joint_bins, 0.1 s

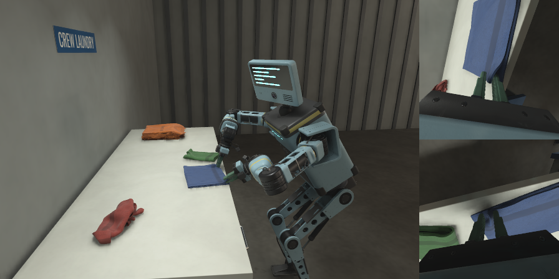R joints 123 43 -98 123 67 -78 -94, 491 -151 823, 34 4 -94, 3 100 6, 19. L joints 108 38 -103 138 8 -81 14, 476 73 826, 80 -28 -54, -57 -5 -82, 14. Torso joints 324. Base. Camera 714 1461 1489, -10 -95 -29, -99 11 -2

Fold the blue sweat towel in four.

128 129 128 129 128 128 127 64 128 128 128 128 128 128 128 33 128 128 128 128
